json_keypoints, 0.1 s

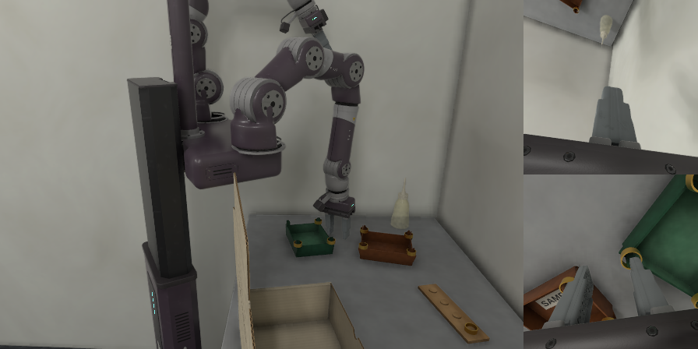R 363 -129 90, 10 2 -99, -45 89 -3, 44. L 428 66 633, 49 -16 -85, 32 95 0, 0. Base. Camera -314 -974 658, 41 85 -33, 90 -44 -1
{"right": {"points": [350.5, -131.4, 209.1, 377.1, -157.2, 90.6, 348.6, -100.1, 88.9]}, "left": {"points": [368.4, 85.6, 735.1, 430.8, 75.3, 632.7, 424.5, 56.3, 632.7]}, "base": [0.0, 0.0, 0.000]}

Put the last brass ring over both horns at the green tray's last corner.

{"right": {"points": [359.0, -180.5, 215.7, 381.3, -210.6, 97.3, 362.4, -149.7, 95.5]}, "left": {"points": [369.1, 83.6, 735.0, 431.5, 73.6, 632.6, 425.2, 54.6, 632.5]}}
